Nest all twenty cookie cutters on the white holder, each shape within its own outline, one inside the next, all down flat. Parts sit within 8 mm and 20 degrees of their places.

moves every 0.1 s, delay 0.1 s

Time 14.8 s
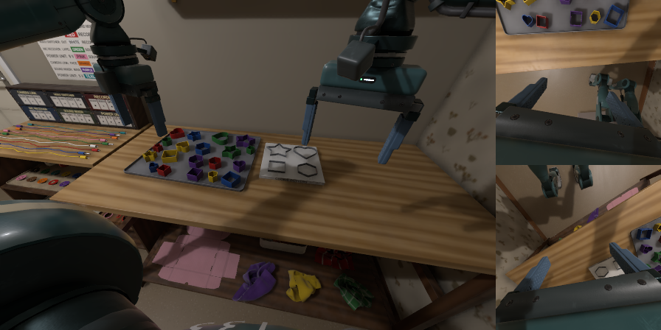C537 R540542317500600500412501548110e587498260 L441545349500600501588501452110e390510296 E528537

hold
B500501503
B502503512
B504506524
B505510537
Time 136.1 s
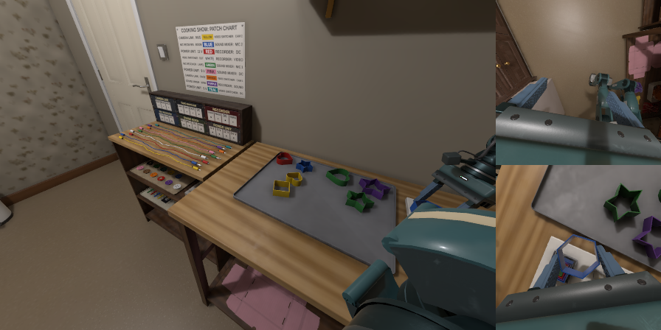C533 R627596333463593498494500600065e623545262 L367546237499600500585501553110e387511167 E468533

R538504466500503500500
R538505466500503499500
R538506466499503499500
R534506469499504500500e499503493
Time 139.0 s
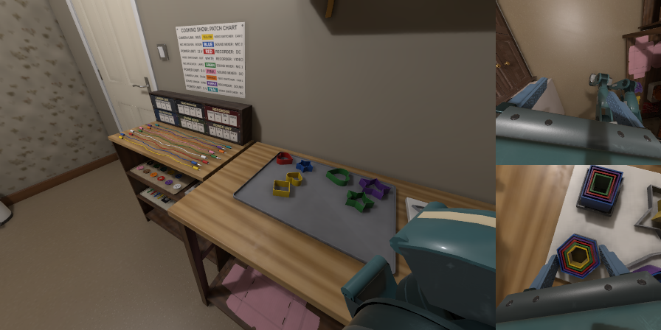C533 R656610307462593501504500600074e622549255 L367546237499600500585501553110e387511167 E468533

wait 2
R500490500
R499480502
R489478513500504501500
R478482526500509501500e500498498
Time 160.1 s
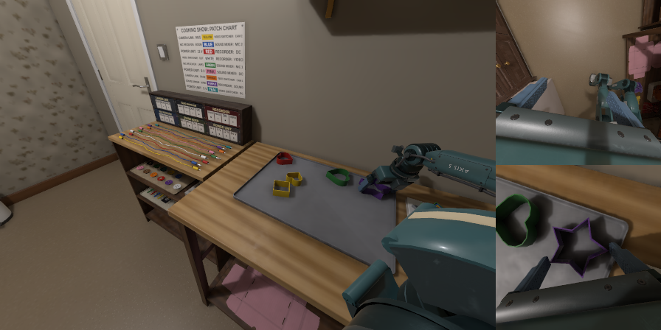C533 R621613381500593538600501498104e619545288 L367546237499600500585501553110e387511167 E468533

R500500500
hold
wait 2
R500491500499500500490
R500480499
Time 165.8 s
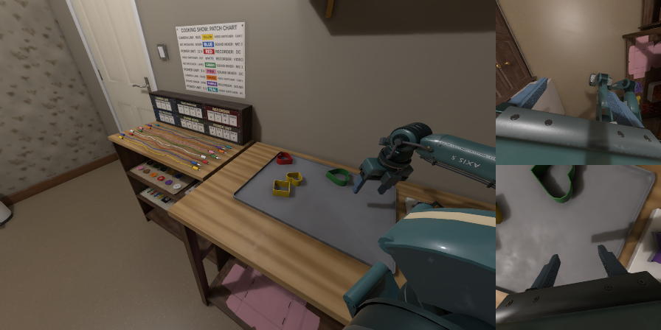C533 R589599365501598519600500493070e620543286 L367546237499600500585501553110e387511167 E468533

R450502516496503500500
R451503515496503500500
R452504515495503501500
R451504516495502501500
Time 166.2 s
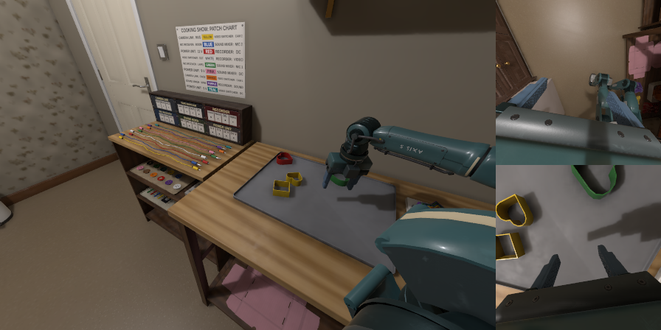C533 R567601372502599513599500488070e611543305 L367546237499600500585501553110e387511167 E468533

R451505516496503501500
R451506515496503501500
R452506514496503501500e467500535
R456506513496503501500
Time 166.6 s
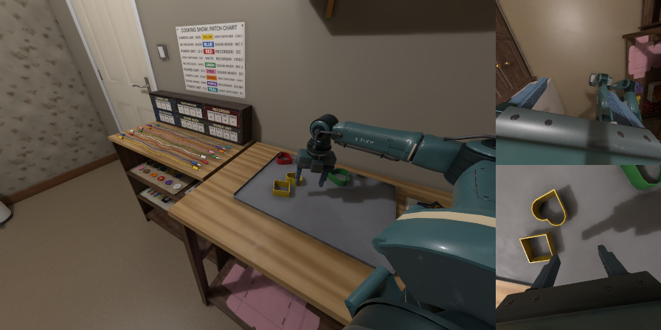C533 R546604379501600505599500484070e597544321 L367546237499600500585501553110e387511167 E468533

R462506512496503501500
R471507509496502501500
R480505507
R490502503500501500500
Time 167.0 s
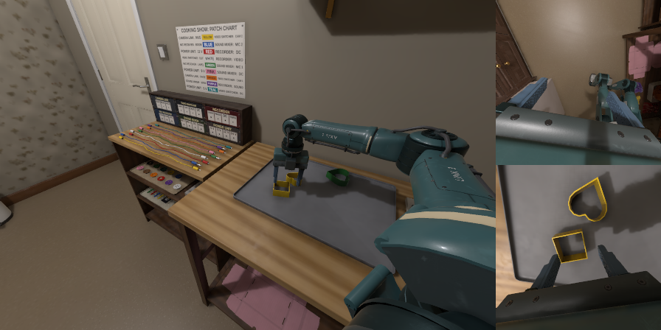C533 R534606383500600500598500481070e586545330 L367546237499600500585501553110e387511167 E468533

hold
R500500500
hold
R500501501
R501507501499500501500
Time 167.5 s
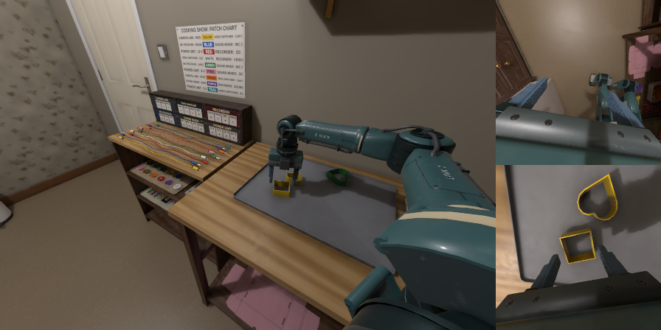C533 R532606383500600500598500480070e585545330 L367546237499600500585501553110e387511167 E468533

R501513502
R501517502
R500518501
R501513500
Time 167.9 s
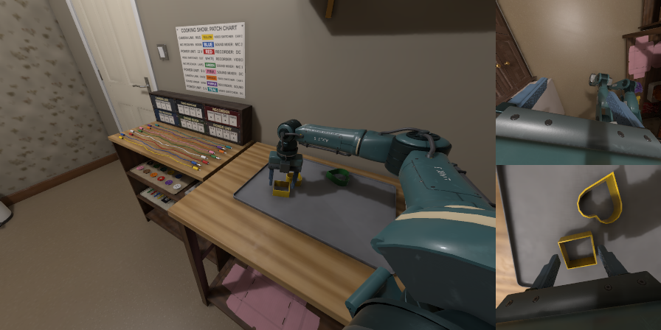C533 R532613384499600499598501480070e584547331 L367546237499600500585501553110e387511167 E468533

R500507500
hold
hold
R500500500500500500481
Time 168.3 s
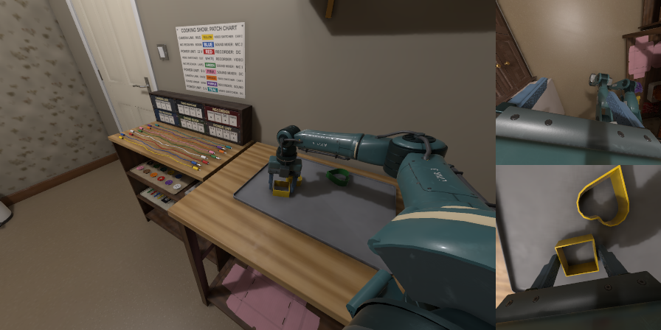C533 R532615384499600499598501480070e584548331 L367546237499600500585501553110e387511167 E468533

hold
hold
hold
hold
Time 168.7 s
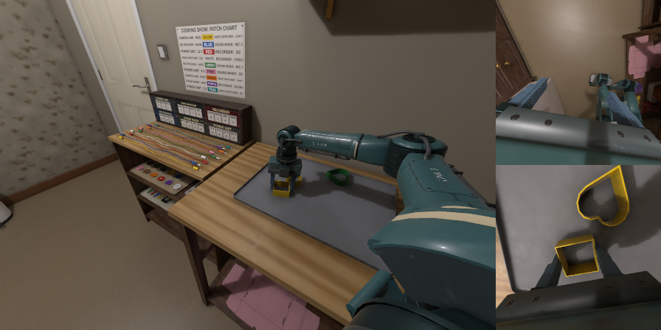C533 R532615384499600499598501480059e584548331 L367546237499600500585501553110e387511167 E468533

hold
R500489500500500500490
R502478499
R510470493
R520469487
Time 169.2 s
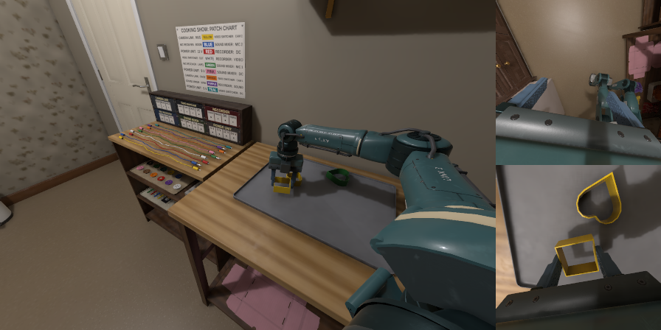C533 R534607383499600500598501480059e587545329 L367546237499600500585501553110e388511167 E468533

R533475480500501500500
R542484474499502500500
R546490471499504500500
R547493471499505500500
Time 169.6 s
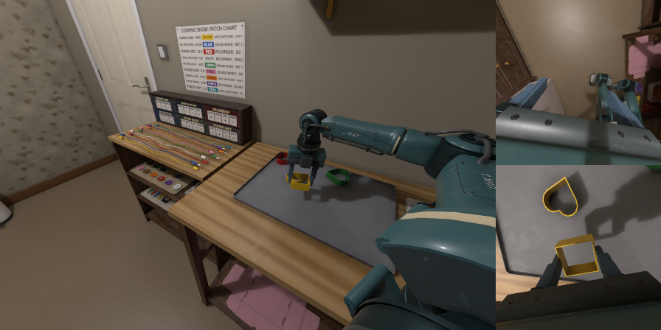C533 R551599373499600500597501477059e602543317 L367546237499600500585501553110e387511167 E468533

R547496471499505500500
R547497471500505500500
R548498471500505500500e527500456
R548499471499505500500e523502455
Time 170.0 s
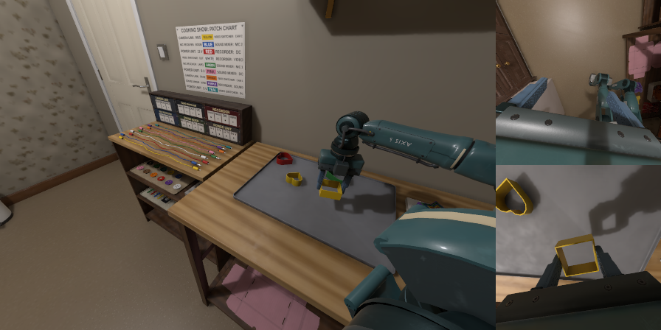C533 R572597360499600500595501469059e615542298 L367546237499600500585501553110e387511167 E468533

R547499471499505500500e519502455
R547500471500505499500e516501455
R547501471500505499500e510503455
R547502472500506500500e508502456
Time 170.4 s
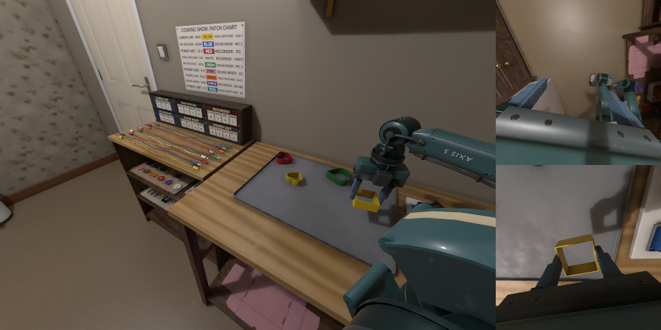C533 R595597345499600500592501461059e622543278 L367546237499600500585501553110e387511167 E468533

R547503472500506500500e505501457
R548504471500505500500e502500461
R548505471500505500500e500500462
R546506472500505499500e498502468
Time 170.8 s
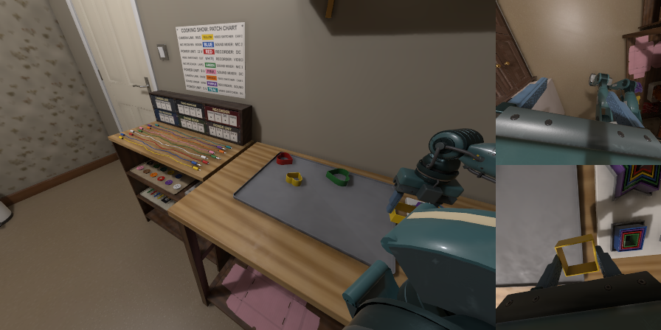C533 R613598334499600500589501454059e623544259 L367546237499600500585501553110e387511167 E468533

R542506474499505499500e498501473
R536507477499505500500e497500479
R528506483500504500500e498501485
R520505489500503499500e498501490
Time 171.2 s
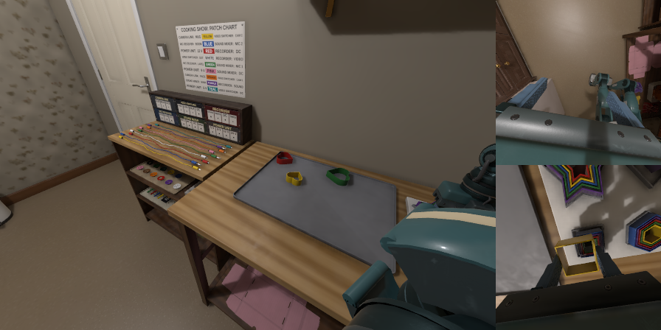C533 R629600324499600500586501448059e622544250 L367545237499600500585501553110e388510167 E468533

R510503494500502499500
R503501498
hold
hold
R500502500
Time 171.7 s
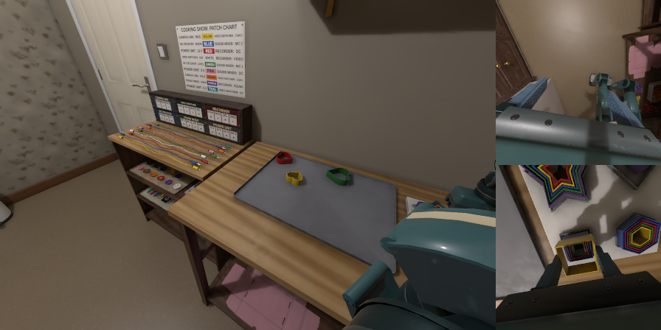C533 R632601323500600500585500447059e621544248 L367545237499600500585501553110e388510167 E468533

R500505500
R500508500
R500511501
R500512501
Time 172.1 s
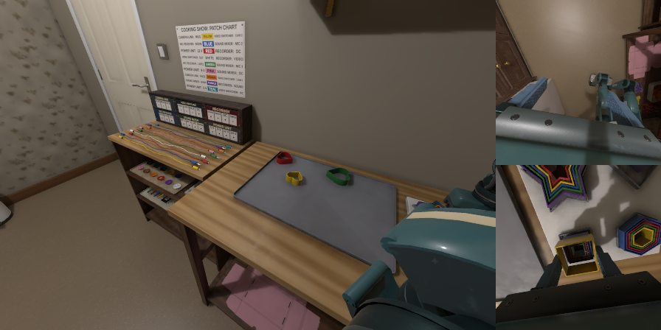C533 R632604323500600500585500447059e621545248 L367545237499600500585501553110e388510167 E468533

R500511500
R500510500
R500509500
R499508500
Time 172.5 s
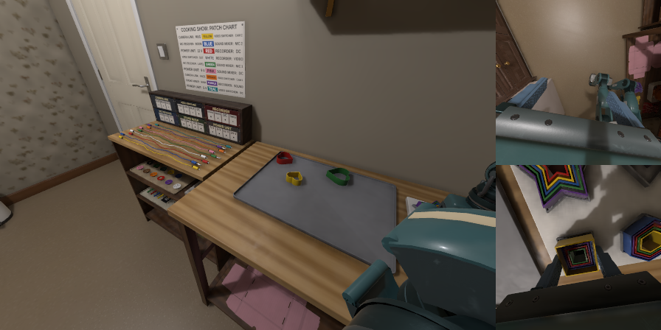C533 R632609323500600500585500447059e622546249 L367545237499600500585501553110e388510167 E468533

R500506500
hold
hold
hold
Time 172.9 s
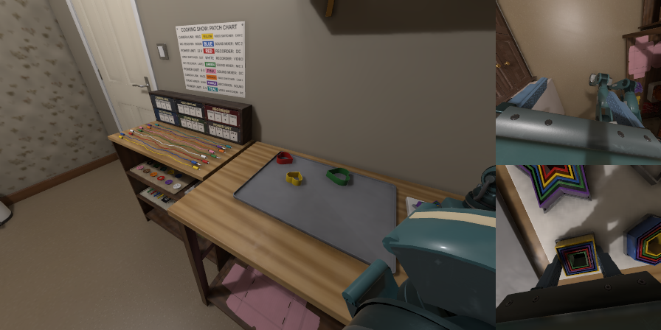C533 R632611323500600500585500447059e622546249 L367545237499600500585501553110e388510167 E468533

R500500500499499500510
R500500500499500500509
R500500500500500500500
hold
hold
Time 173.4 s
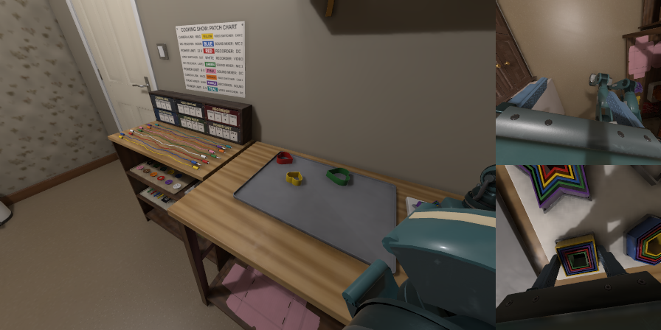C533 R632611323500600499585500447068e622546249 L367545237499600500585501553110e388510167 E468533

hold
R500490500e499501497
R498480501
R487478512500498500500
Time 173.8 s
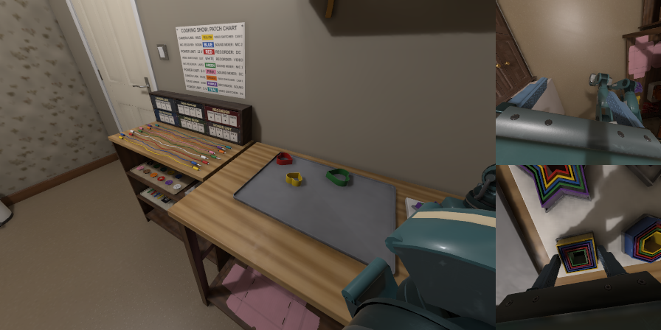C533 R631607323500600500585500447068e621547249 L367548237499600500585501553110e387512167 E468533

R474481524500496500500
R466486531500494500500e504497529
R462491534500493500500e503500533
R461494535500492500500e501501537
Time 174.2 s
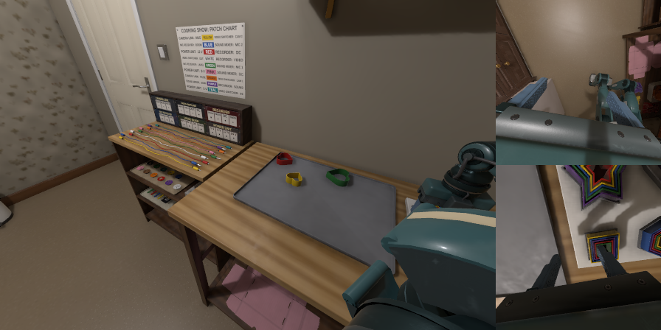C533 R616599337500600500590500456068e623544260 L367545237499600500585501553110e388510167 E468533

R460496536500492500500e498500542
R461498536500492500500e496501543
R461499535500492500500
R461500535500492501500
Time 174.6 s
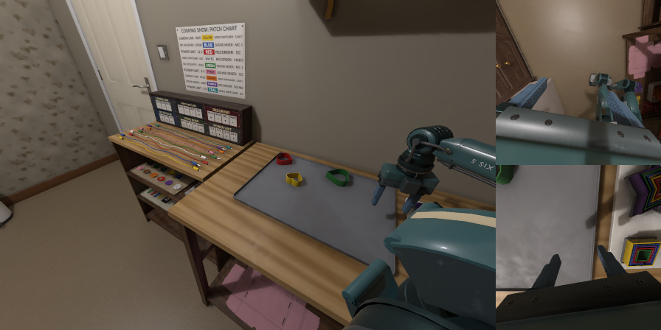C533 R598600353500600499594500467068e621544279 L367546237499600500585501553110e387511167 E468533

R461500536501492501500
R461501535501492500500
R460501535500492500500
R460502536500492500500
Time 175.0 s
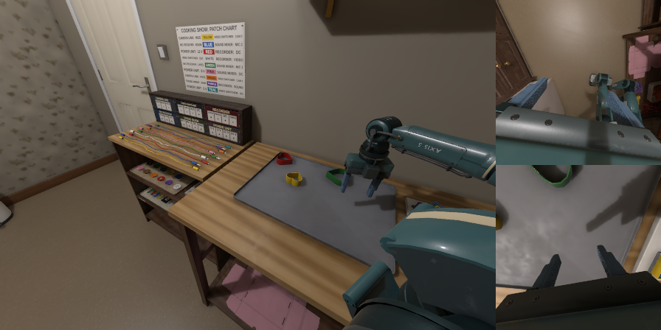C533 R583600367499600499597500477068e615543299 L367546237499600500585501553110e387511167 E468533

R461503536501492500500
R462504535501493500500
R461504535501493500500
R461505535501492500500
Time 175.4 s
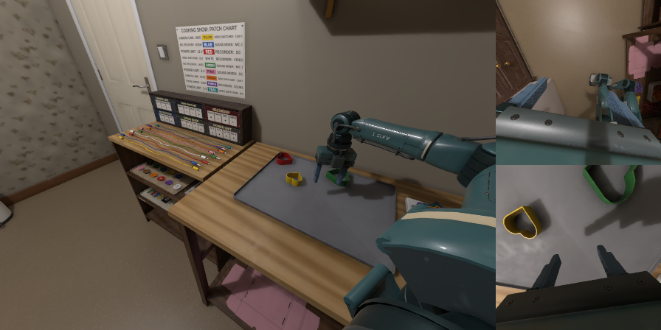C533 R566602382499600499599501489068e602544317 L367546237499600500585501553110e387511167 E468533

R462506535501492500500e462499534 Le500500501
R465507532501492500500
R470506528501492500500
R478507520500494500500
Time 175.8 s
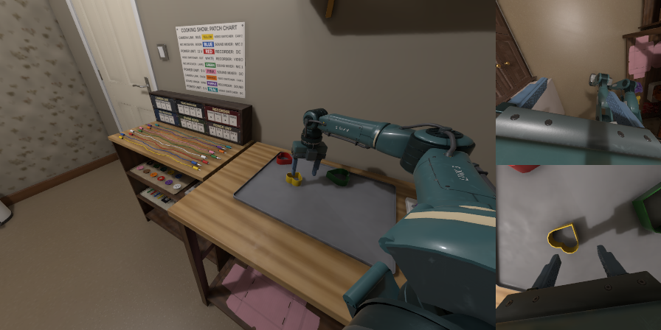C533 R550605397499600499600501502068e586544330 L367546237499600500585501553110e387511167 E468533

R485505514501496500500
R492503508501497500500
hold
hold
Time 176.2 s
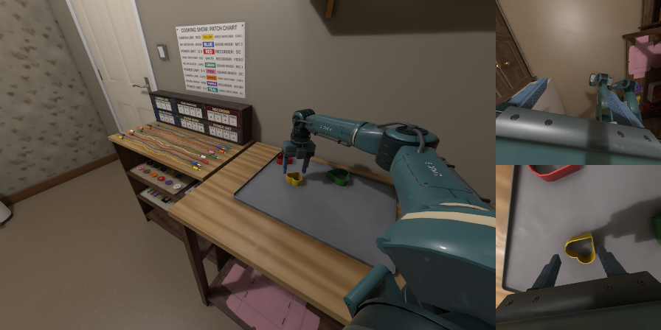C533 R547606400499600499600501506068e580544333 L367546237499600500585501553110e387511167 E468533

hold
R501506501500501500500
R502513502
R501518501
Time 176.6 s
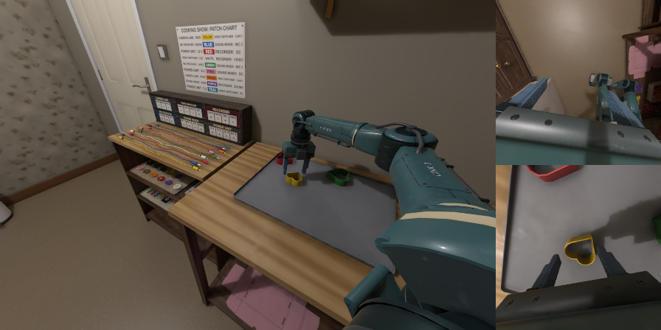C533 R547609400499600499600501505068e579545333 L367546237499600500585501553110e387511167 E468533

R500518501
R500513500501500499500
R500506500
R500502500500500500500
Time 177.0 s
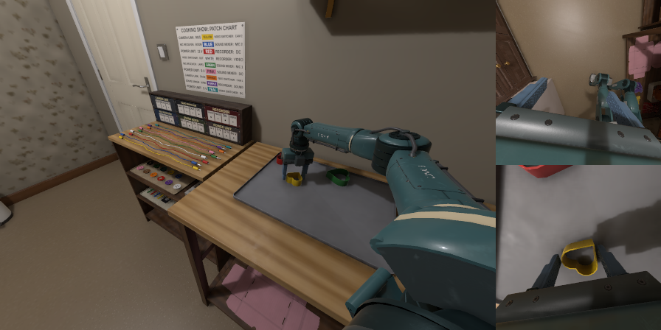C533 R547615401500600500600500505068e579547334 L367546237499600500585501553110e387511167 E468533

R500500500
hold
R500500500500500500482
R500500500
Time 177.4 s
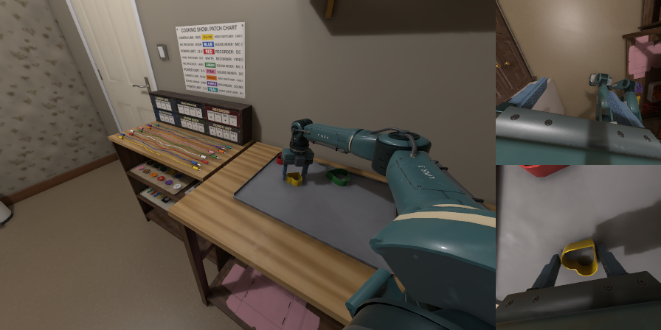C533 R547615401500600500600500505064e579547334 L367546237499600500585501553110e387511167 E468533

hold
hold
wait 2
R500491500500500500490
R501480499
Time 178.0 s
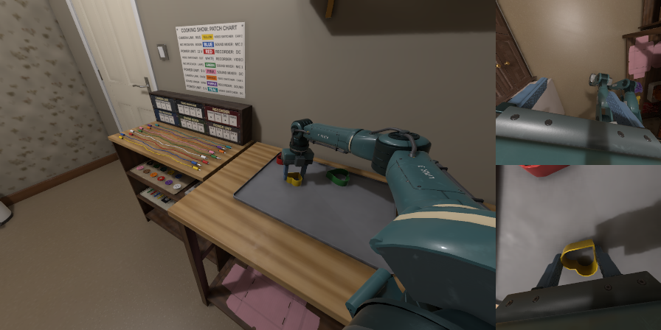C533 R547615400500600500600500505057e579547333 L367546237499600500585501553110e387511167 E468533

R508472495
R516470491500502500500
R528476485500507500500
R538484480499514500500
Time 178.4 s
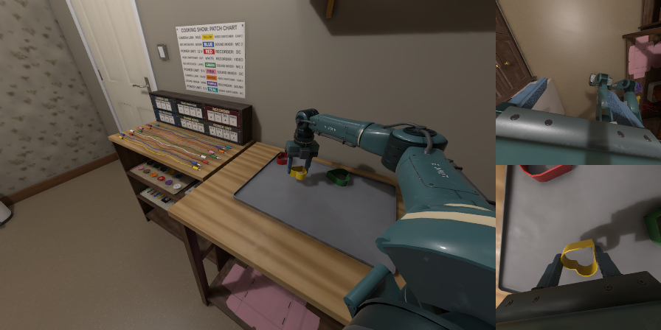C533 R552603398500600501600500502057e587543329 L367546237499600500585501553110e387511167 E468533

R543490478499522501500
R543493478499527501500
R543495478499529500500
R543495478499530500500
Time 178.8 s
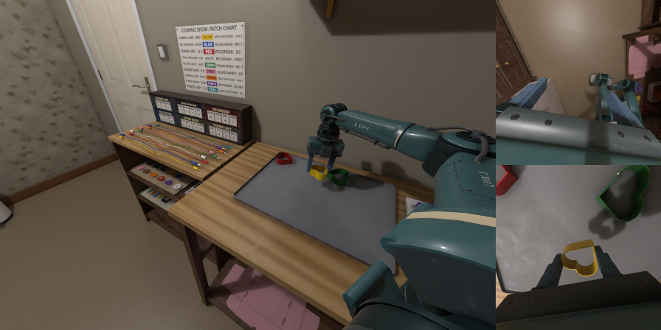C533 R573598387500600500593501463057e601543317 L367546237499600500585501553110e387511167 E468533

R544496477500530500500
R544497477500529500500
R543498478499529500500
R543499478499530500500
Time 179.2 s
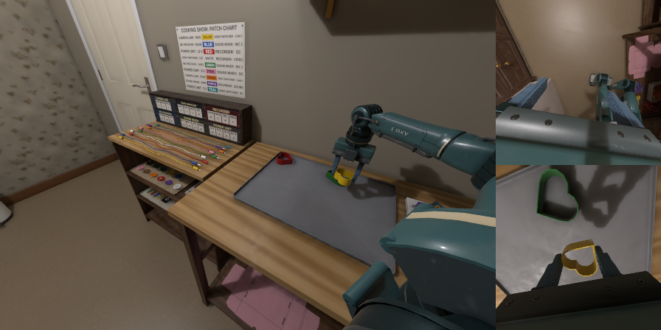C533 R590597378500600501571501430057e612543304 L367546237499600500585501553110e387511167 E468533

R544499477499530500500e516504472 Le500500500
R544499477499529500500
R543500478500529500500
R544500477500529500500
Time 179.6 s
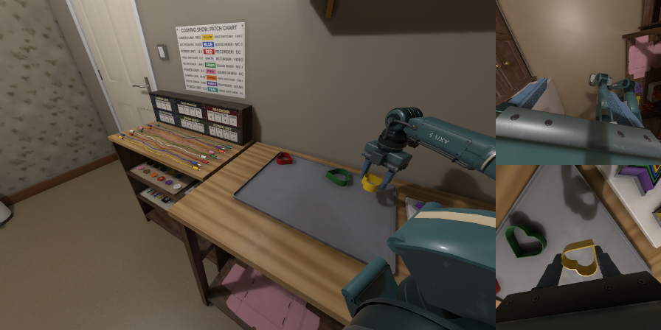C533 R609596368499600500533500406057e618544292 L367546237499600500585501553110e387511167 E468533

R544500477500530500500
R544501478499530500500e506502480
R544502478499529500500e505503483
R544502478499529500500e504502484
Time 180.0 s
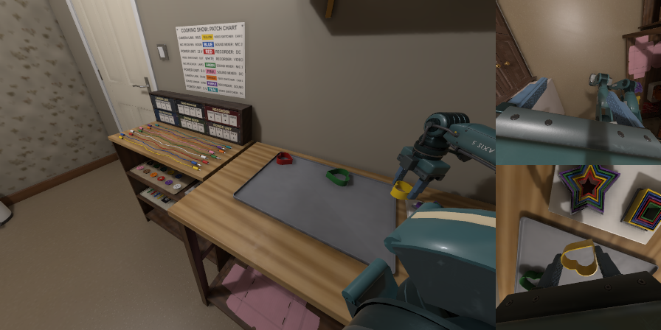C533 R630596357499600500483500402057e621545282 L367546237499600500585501553110e387511167 E468533

R544502477500529499500e503503484
R543502477500530499500
R543504478500530500500
R544504478500529500500
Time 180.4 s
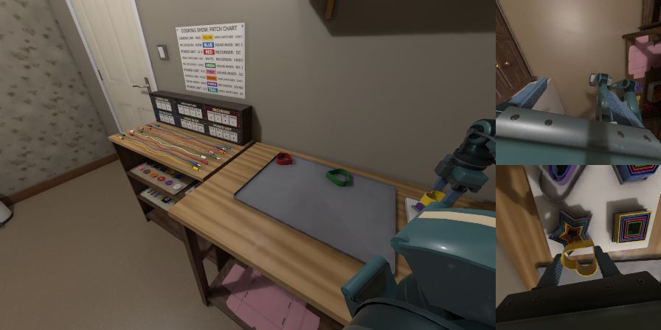C533 R650598347500600501441500419057e622546277 L367547237499600500585500553110e387511167 E468533

R543504478500529500500
R543505478499529499500e499502503
R539506480499530499500e499503508
R533506483500529500500
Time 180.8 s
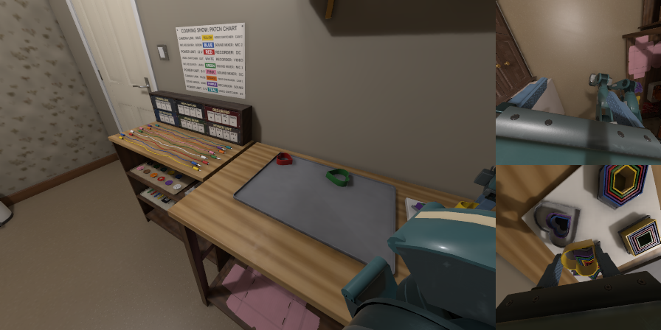C533 R666599338500600500414500448057e622546278 L367546237499600500585501553110e387511167 E468533

R526504487500523499500
R518503490500516499500
R509502495500508499500
R503501499500503500500
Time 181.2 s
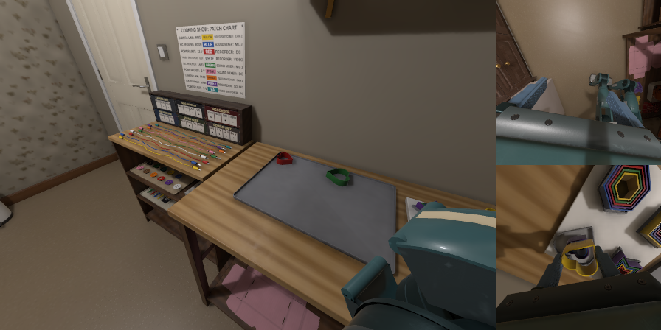C533 R676601333500600500403501477057e621546281 L367546237499600500585501553110e387511167 E468533

hold
hold
R495492502
R488485504500499500500
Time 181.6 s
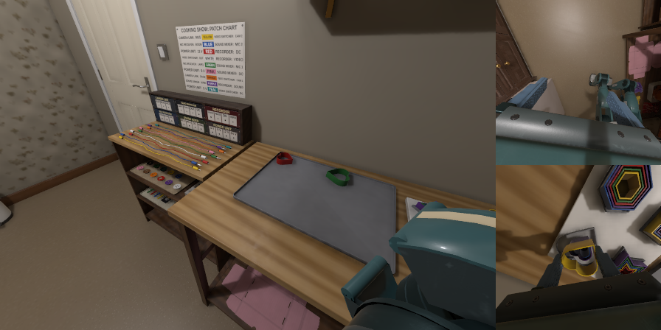C533 R675600333500600500402501478057e621545281 L367546237499600500585501553110e387511167 E468533

R475486510500497500500
R462490517500494500500e503502486
R454493520499492501500
R451495522500490501500
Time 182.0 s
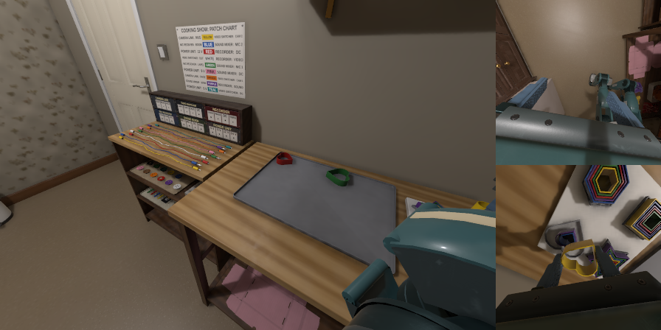C533 R663595339501600500404501472057e622545275 L367546237499600500585501553110e387511167 E468533

R450498522500488501500
R449499523500488501500
R449500523500488501500e498503508
R450501523500489501500e498502514
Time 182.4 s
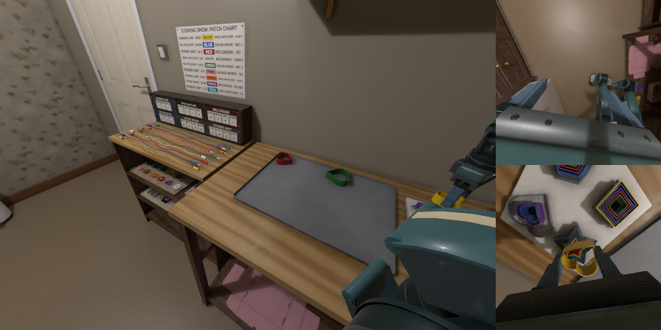C533 R639595350501600500411501454057e622545276 L367547237499600500585501553110e387511167 E468533

R450501522500489501500e497499516
R450502522500488500500e496499518
R450502522500488500500e494500522
R450503522500489500500e493500525
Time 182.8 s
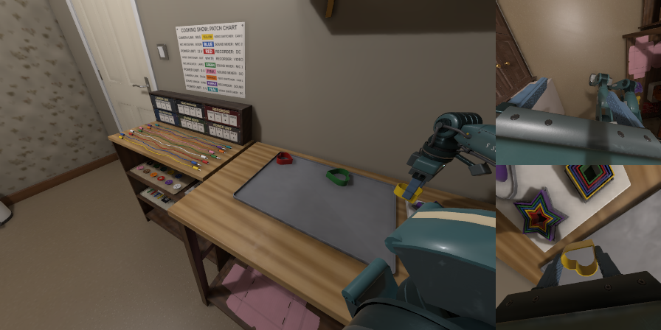C533 R617595359501600500421501439057e620545284 L367546237499600500585501553110e387511167 E468533

R450503523500489500500
R450504522500488501500
R450504522500488501500
R451505522500489500500
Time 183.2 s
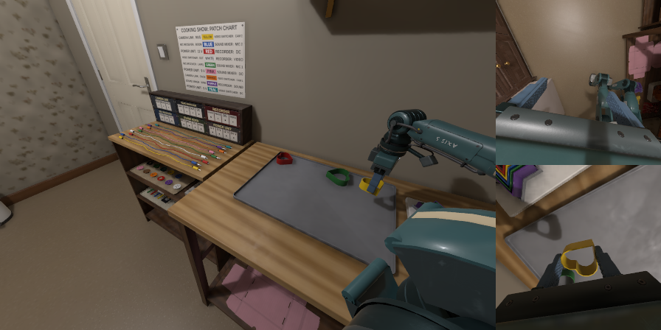C533 R595597369500600500432500426057e615543297 L367546237499600500585501553110e387511167 E468533

R451505523500489500500
R451505523500489500500
R451506522501489500500
R452507521501489500500
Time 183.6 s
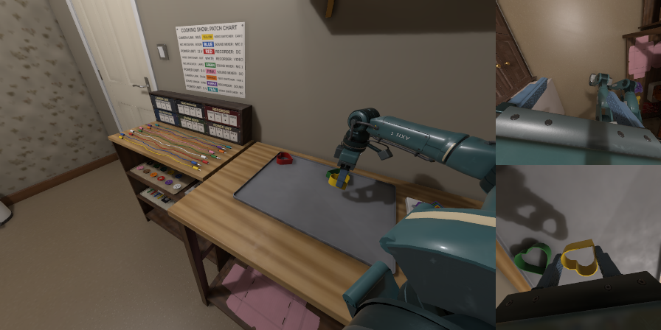C533 R573599379501600500446500416057e606543312 L367546237499600500585501553110e387511167 E468533

R456508520500488500500e475499529
R461507517500489500500e476498525
R470506513500491501500e481499518
R480505509501493501500e487501512
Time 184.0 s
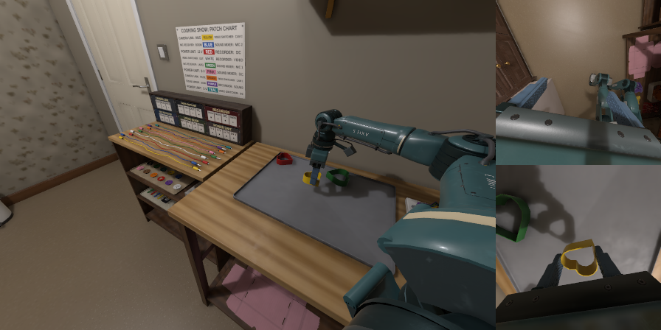C533 R558603386500600500459500409057e596543323 L367547237499600500585501553110e387511167 E468533

R490502505e493501506
Re498500502
R500500500500500500500
hold
